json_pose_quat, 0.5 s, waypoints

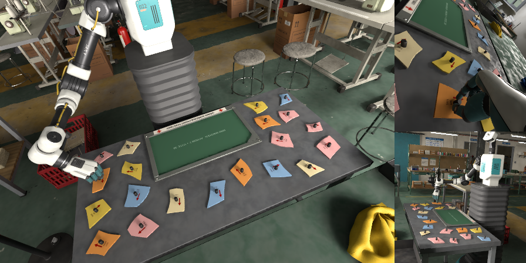R 402 -431 42, 0 0 -100, 42 91 0, 1, tips 15 36 125, 16 59 125, 6 44 72, -10 40 63, -21 39 56. Base. Camera 998 -103 737, -68 15 -72, 34 93 -13
{"arm": {"position": [0.402, -0.431, 0.042], "rotation": [0.002, -0.216, -0.976, 0.000], "gripper": 0.001, "thumb": [0.015, 0.036, 0.125], "index": [0.016, 0.059, 0.125], "middle": [0.006, 0.044, 0.072], "ring": [-0.010, 0.040, 0.063], "little": [-0.021, 0.039, 0.056]}, "base": [0.000, 0.000, 0.000]}

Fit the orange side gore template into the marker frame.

{"arm": {"position": [0.366, -0.338, 0.071], "rotation": [-0.002, -0.209, -0.978, -0.001], "gripper": 0.000, "thumb": [0.016, 0.043, 0.122], "index": [0.017, 0.052, 0.123], "middle": [0.006, 0.044, 0.067], "ring": [-0.010, 0.041, 0.059], "little": [-0.021, 0.040, 0.053]}}
